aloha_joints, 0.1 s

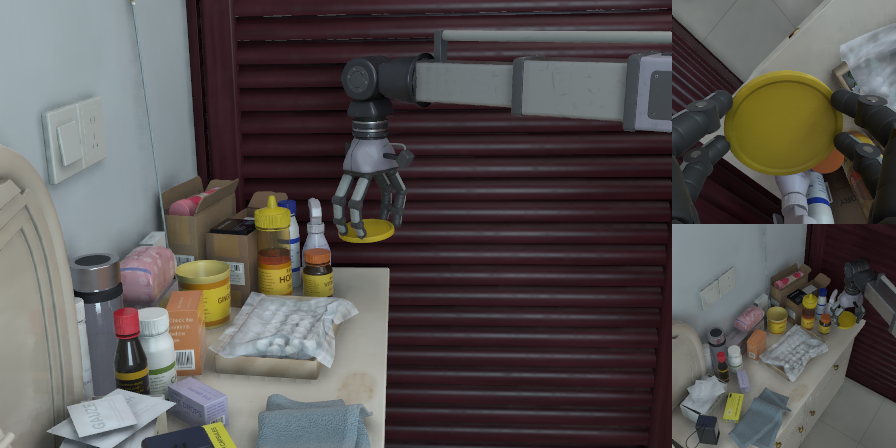R joints 77 138 145 0 -90 -81, 222 -743 704, 0 0 -100, 100 7 0, 69, tips 19 -44 147, 18 41 147, -18 47 147, -18 -51 146. Torso joints 620. Camera 1114 213 1069, -62 -73 -27, -76 65 -2
[1.345, 0.138, 0.145, 0.003, -1.572, -1.411, 0.55, 0.019, -0.044, 0.147, 0.018, 0.041, 0.147, -0.018, 0.047, 0.147, -0.018, -0.051, 0.146, 0.620]

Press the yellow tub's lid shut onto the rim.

[1.345, 0.138, 0.145, 0.003, -1.572, -1.411, 0.43, 0.018, -0.026, 0.145, 0.018, 0.007, 0.138, -0.018, 0.007, 0.139, -0.018, -0.006, 0.138, 0.617]
